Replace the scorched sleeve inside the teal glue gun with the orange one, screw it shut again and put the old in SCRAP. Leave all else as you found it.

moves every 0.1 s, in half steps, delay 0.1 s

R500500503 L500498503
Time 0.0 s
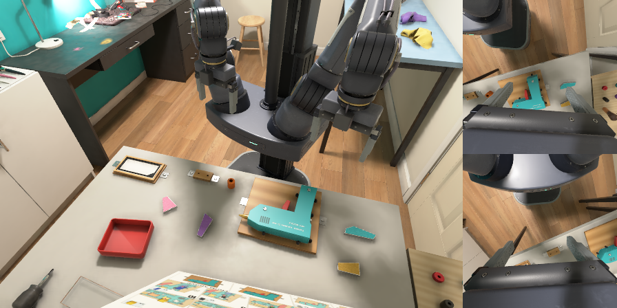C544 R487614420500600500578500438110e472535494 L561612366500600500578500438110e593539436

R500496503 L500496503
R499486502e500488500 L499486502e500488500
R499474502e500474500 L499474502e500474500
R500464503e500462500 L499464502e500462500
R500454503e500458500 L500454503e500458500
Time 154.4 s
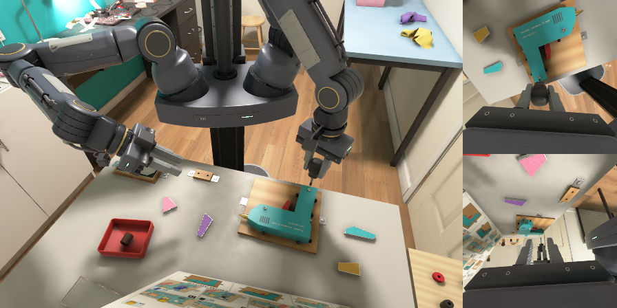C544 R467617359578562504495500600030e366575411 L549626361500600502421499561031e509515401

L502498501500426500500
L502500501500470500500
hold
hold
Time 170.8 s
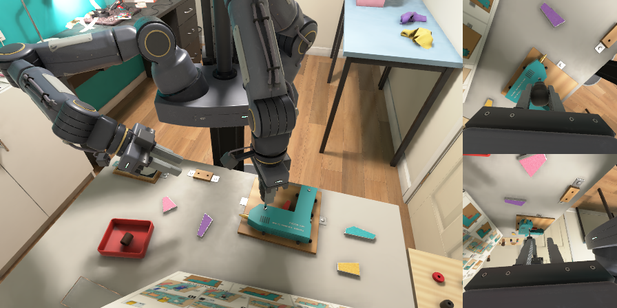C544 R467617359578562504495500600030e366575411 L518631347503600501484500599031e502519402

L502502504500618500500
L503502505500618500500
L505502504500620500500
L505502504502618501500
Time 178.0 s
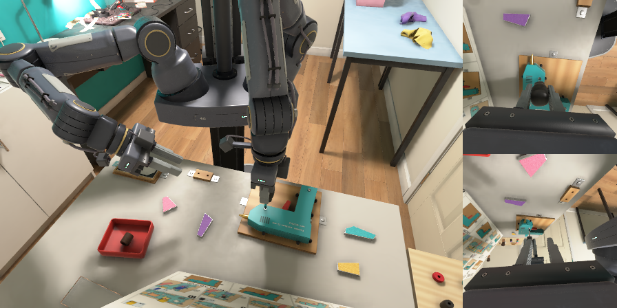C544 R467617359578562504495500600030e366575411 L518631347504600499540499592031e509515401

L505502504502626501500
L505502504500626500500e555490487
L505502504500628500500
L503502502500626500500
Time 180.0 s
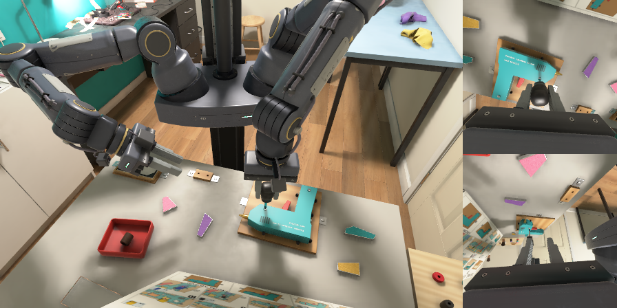C544 R467617359578562504495500600030e366575411 L518631347500600503402499518031e562522387

L502486501500522500500
L502484501500456500500e488482509
L502490501500406500500e476476512
L502494501499382502500e473476512
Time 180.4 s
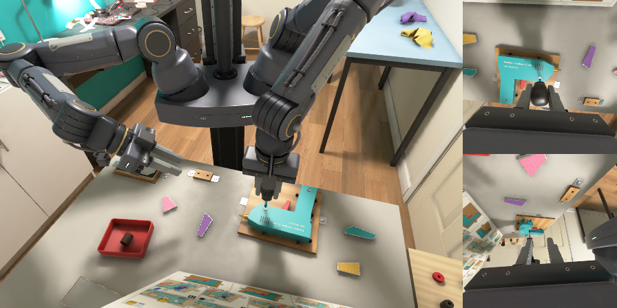C544 R467616359578562504495500600030e366575411 L518629347500600503402499518031e563522387

L503498502500376500500
L503496502500378500500
L503496502500374500500
L502496504500374500500
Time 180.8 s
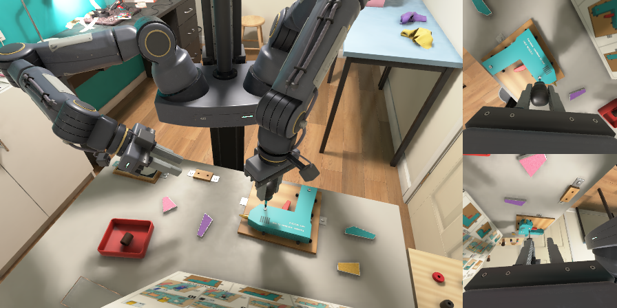C544 R467617359578562504495500600030e366575411 L518629346497600501424499435031e558517390

L502496504500376500500
L502496504500376500500
L502496504500374500500e449480516
L502496504500374500500
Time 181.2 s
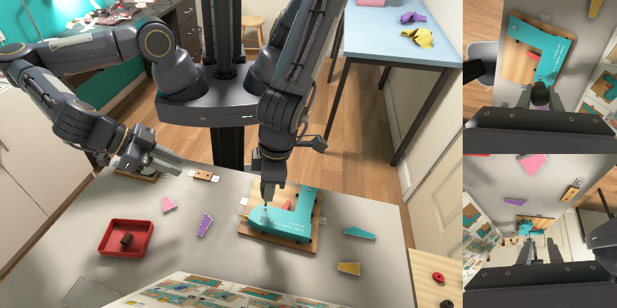C544 R467617359578562504495500600030e366575411 L519628347497600499492499400031e550512393

L500496503500378500500
L500496503500378500500
L500496503500374500500
L500496503500376500500
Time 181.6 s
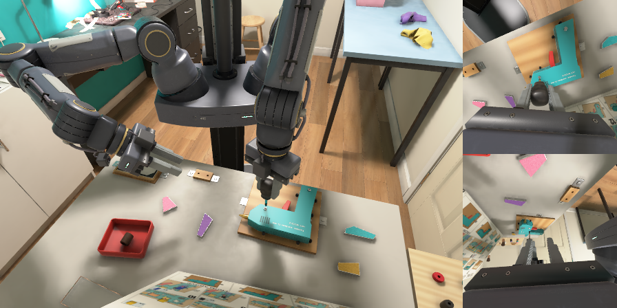C544 R467617359578562504495500600030e366575411 L519628347499600497573499432031e539509396

L500496503500376500500
L500496503500378500500e436504514
L499496502499378502500
L499496502499376502500
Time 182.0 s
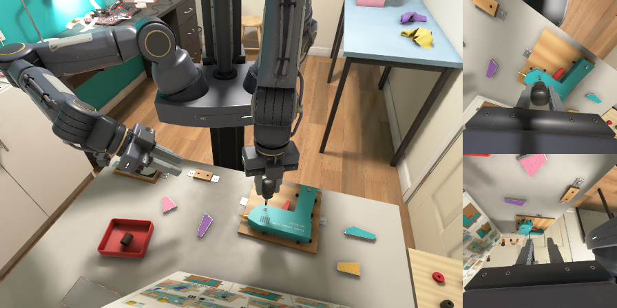C544 R467617359578562504495500600030e366575411 L518627347502600498597499526031e526509399

L502496501500376500500
L502498501500376500500
L502498501500376500500
L502496501500376500500
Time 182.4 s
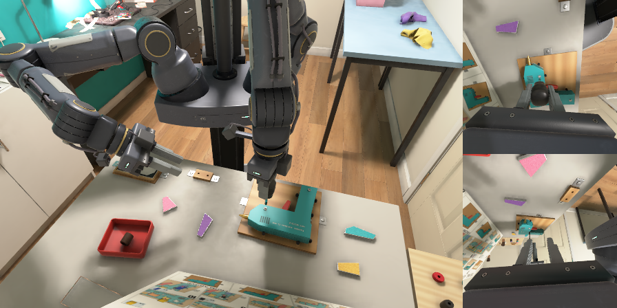C544 R467617359578562504495500600030e366575411 L518627347503600500540499592031e514511402

L500496500500376500500
L500496500500374500500
L503496500500376500500
L504496501500376500500e454532504
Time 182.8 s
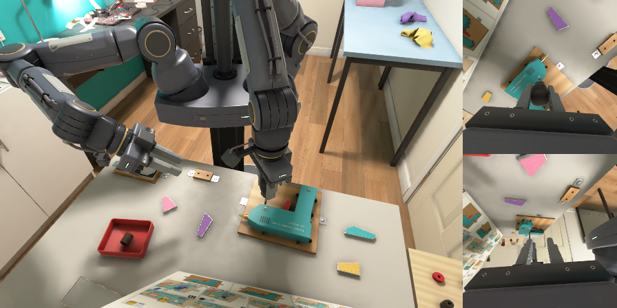C544 R467617359578562504495500600030e366575411 L518626347502600502453499588031e504516404

L503498502500386500500
L502498501498428499500
hold
L503498502500494500500
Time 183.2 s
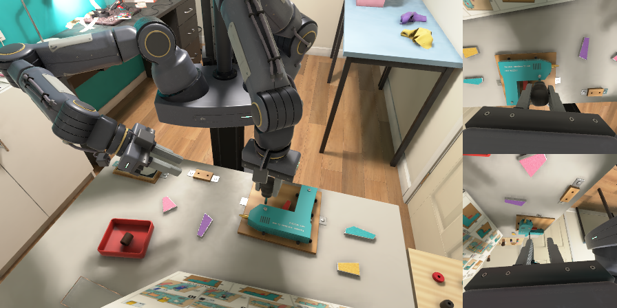C544 R467617359578562504495500600030e366575411 L518626346501600503409499541031e496521405

hold
hold
L502510501
L502520501
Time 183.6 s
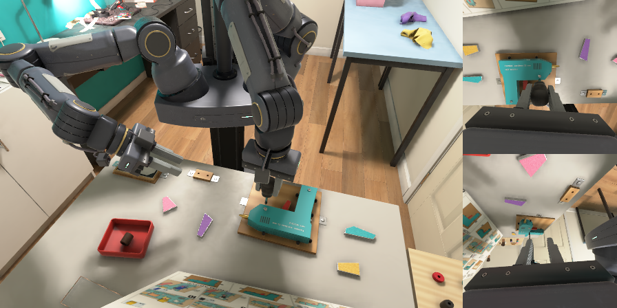C544 R467617359578562504495500600030e366575411 L518626347501600503408499540031e496521405

L502522501
L502516501
L502512501
L500510503500508500500
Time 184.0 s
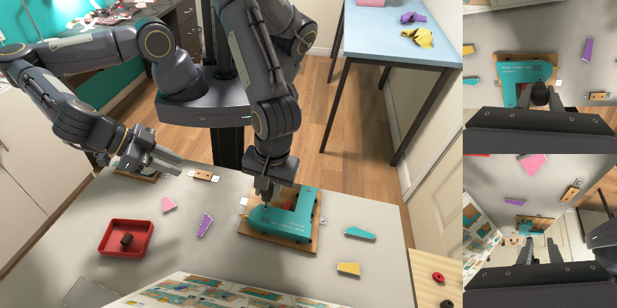C544 R467617358578562504495500600030e366575411 L518630346501600503408499540031e496523403

L500506503500550500500
L500504503499596502500
L502504504499622502500
L502504504499626502500
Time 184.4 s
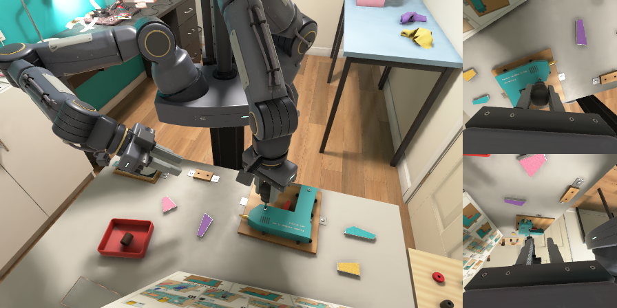C544 R467617359578562504495500600030e366575411 L518631347502600503435499576031e499522402

L502502504500626500500
L502502504500624500500e544480489
L502502504502624501500
L502502504502624501500
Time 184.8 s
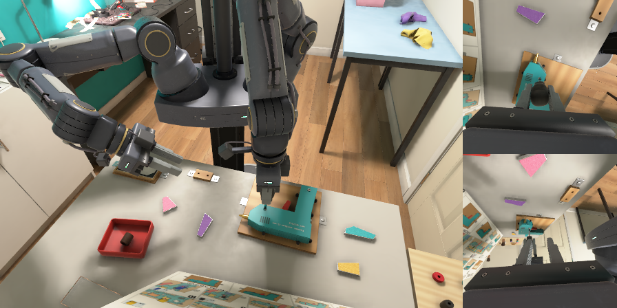C544 R467617359578562504495500600030e366575411 L518631347503600500519500598031e508516401

L503502502500624500500
L505502504500626500500
L505502504500626500500
L505502504500624500500
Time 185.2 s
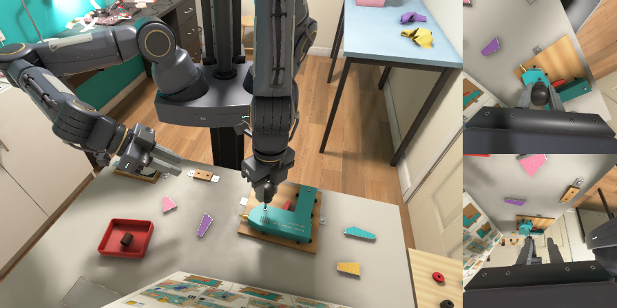C544 R467617359578562504495500600030e366575411 L518631347503600498583499556031e519512398

L503502502500624500500
L504502501500624500500
L504502501500624500500
L504502501500628500500
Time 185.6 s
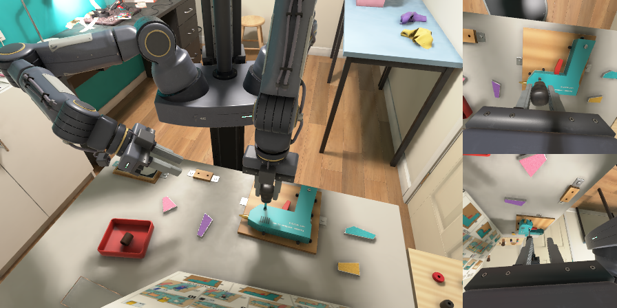C544 R467617359578562504495500600030e366575411 L518631347499600497591499459031e532511396

L504502501500624500500e551512484
L503502500500626500500
L503502500498624499500
L503502500498624499500
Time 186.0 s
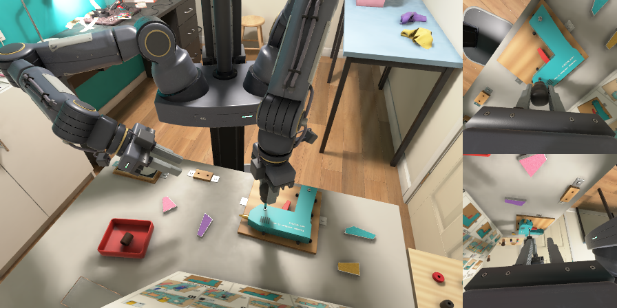C544 R467617359578562504495500600030e366575411 L519631347497600499535500406031e544512392

L503502500499622502500
L503502500499626502500
L502502501497628500500
L500502500498626499500
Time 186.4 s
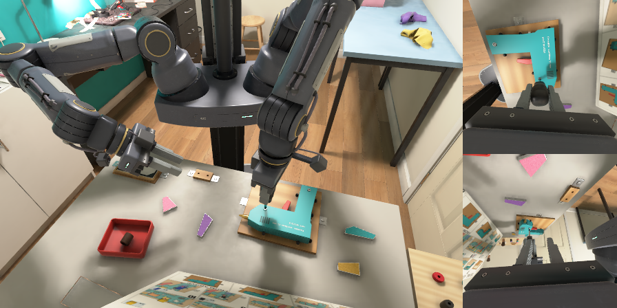C544 R467617359578562504495500600030e366575411 L519631347497600502441499419031e554516389

L500502500500626500500
L500502500500626500500
L502502501499624502500
L502500501499616502500
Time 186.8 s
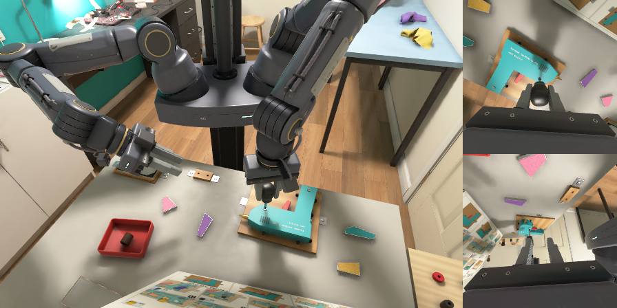C544 R467617359578562504495500600030e366575411 L518631346500600503400500496031e561522387

L502494501499578502500
L502486501500522500500
L502484501500456500500
L502490501500404500500
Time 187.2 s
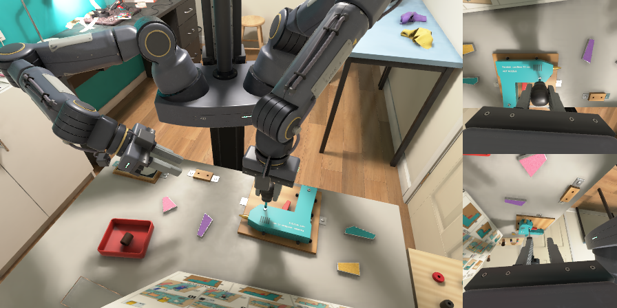C544 R467617358578562504495500600030e366575411 L518630346500600503406499535031e565524386

L503496502500380500500
L503496502500378500500e466472514
L502496504500378500500
L500494503500378500500
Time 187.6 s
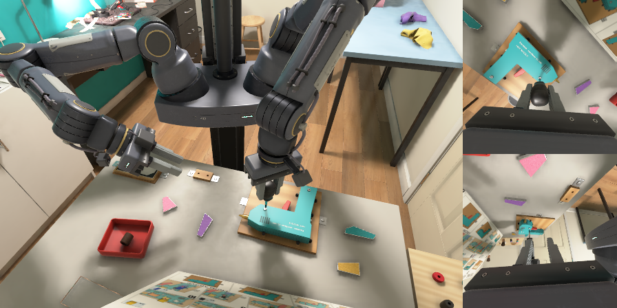C544 R467617359578562504495500600030e366575411 L519629346498600502412499453031e560519388

L502496504500378500500
L503496502500374500500
L503496502500378500500
L500496503500374500500
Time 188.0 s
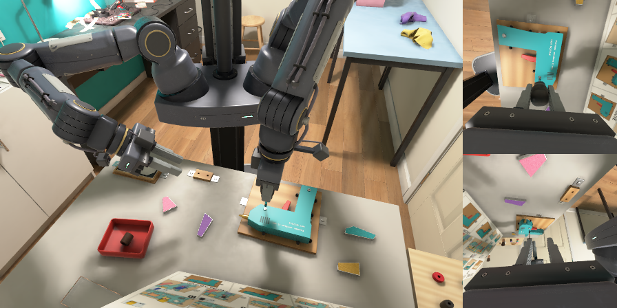C544 R467617359578562504495500600030e366575411 L519629347497600500470499405031e553514392

L500496503500376500500
L502496504500378500500
L502496504500376500500
L499496504500378500500
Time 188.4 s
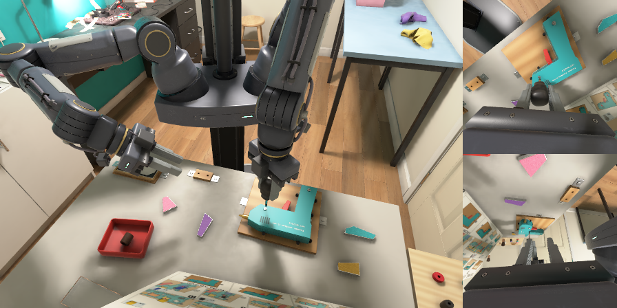C544 R467617359578562504495500600030e366575411 L519628347498600497565499424031e543510395

L500496503502376501500e437496512
L500496503502374501500
L499496502500376500500
L499496502498376499500
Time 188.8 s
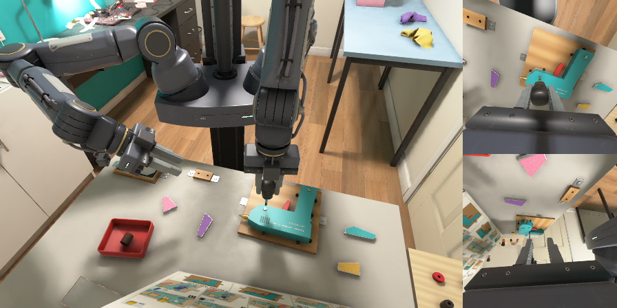C544 R467617359578562504495500600030e366575411 L518627347501600497600499503031e531509398

L500498503500374500500
L502498501500374500500
L502496501500378500500
L500496500500376500500
